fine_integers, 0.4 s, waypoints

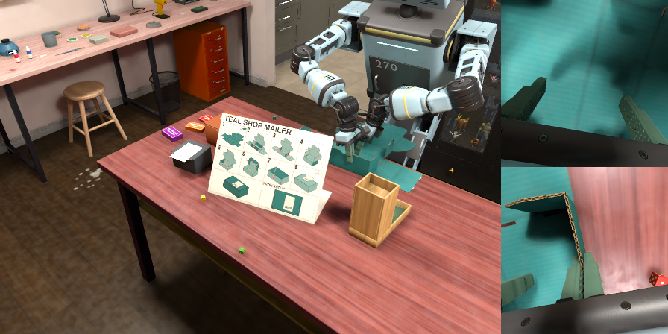R 515 26 60, 4 22 -98, 100 2 5, 3. L 370 9 35, 1 -22 -98, -100 -1 0, 98. Base. Camera 1798 627 1006, -62 -54 -58, -64 77 -3
51529,2553,5963,-21021,-21505,-2841,257,37018,883,3531,21182,-20948,2406,9787,0,0,0

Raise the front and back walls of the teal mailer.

51793,2502,5637,-21044,-21576,-2926,0,32832,7684,4003,22506,-21981,121,10006,40,-24,2
